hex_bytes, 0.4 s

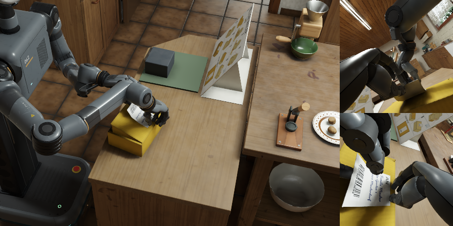R -15 1282 1201, -11 99 -6, 76 12 63, 11, tips 17 33 124, 25 60 124, 6 61 125, -14 62 121. L -92 1212 1249, 69 62 -37, -61 78 17, 29, tips 17 -20 124, 25 -66 124, 6 -66 125, -14 -66 121. Base. Camera 2179, 3 72 70, 100 -4 0

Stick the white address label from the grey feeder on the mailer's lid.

8257C47FC800800800D3F8008008007FF81B8098008008008008008005026A072A800800800CC58017E07F2800800800800800800800800800800800800
